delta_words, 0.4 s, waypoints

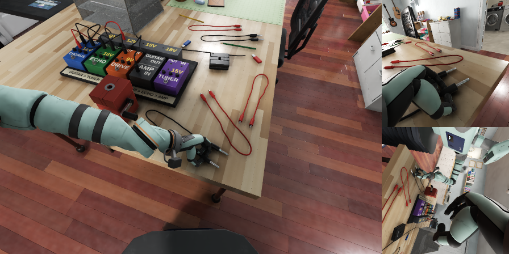R 412 173 317, -46 59 67, -87 -13 -48, 12, tips 14 22 90, 15 56 92, 6 36 63. L 44 476 191, 43 83 -36, -64 0 -77, 3, tips 14 -27 88, 16 -48 89, 5 -37 59. Base. Head -1 44. Camera 473, 0 84 54, 100 0 0

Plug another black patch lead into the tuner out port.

R right 0 open 1t500500500i500500500m500500500 L up 7 close 3t501497499i501504499m500500495 B500500500
